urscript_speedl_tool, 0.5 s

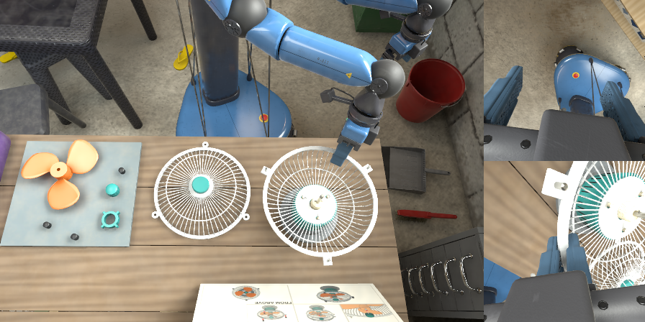R 244 781 335, -19 91 -36, -43 -41 -81, 11. L 439 817 637, 0 100 0, -82 0 -57, 94. Base. Camera 918, 1 92 38, 100 -2 0

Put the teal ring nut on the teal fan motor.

speedl(in_tool([-0.001, 0.002, -0.035, 0.00, 0.00, 0.00]), a=5) # right
rq_move(190) # right
speedl(in_tool([0.000, 0.000, 0.000, 0.00, 0.00, 0.00]), a=5) # left
rq_move(0) # left
set_base([0.000, 0.000, 0.000])
